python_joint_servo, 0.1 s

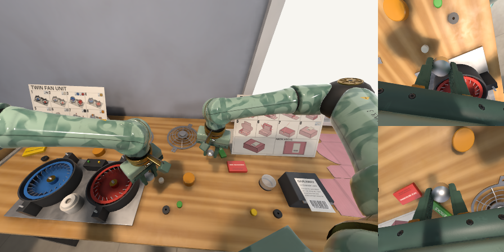R joints 97 50 -105 116 111 -92 -52, 421 -218 938, 0 0 -100, 57 82 0, 30. L joints 108 13 -116 106 116 -76 140, 400 24 941, 0 0 -100, -48 88 0, 30. Torso joints 342. Base. Camera 143 -28 1384, 70 -25 -67, -34 -94 0
right.servo_j([1.695, 0.875, -1.830, 2.024, 1.940, -1.604, -0.900])
right.gripper.move(0.030)
left.servo_j([1.893, 0.224, -2.030, 1.856, 2.025, -1.320, 2.443])
left.gripper.move(0.030)
torso.move(0.342)
base.move(0.000, 0.000, 0.000)

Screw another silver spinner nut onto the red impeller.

right.servo_j([1.687, 0.861, -1.791, 2.033, 1.965, -1.640, -1.265])
right.gripper.move(0.020)
left.servo_j([1.896, 0.225, -2.028, 1.859, 2.027, -1.322, 2.444])
left.gripper.move(0.000)
